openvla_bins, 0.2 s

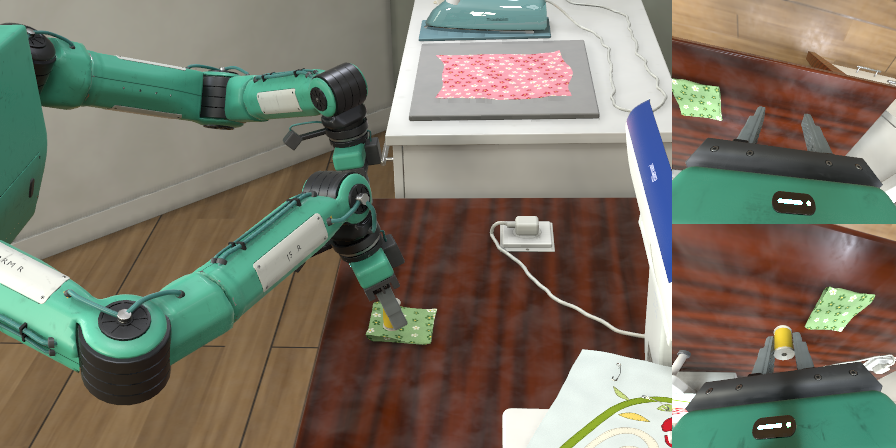R 83 126 1588, 39 77 49, -22 -44 87, 26. L 46 -30 1863, 20 87 44, 11 -47 88, 55. Camera 949, -7 -88 -46

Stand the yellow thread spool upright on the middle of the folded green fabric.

132 113 153 128 128 128 42 128 128 128 128 128 128 128
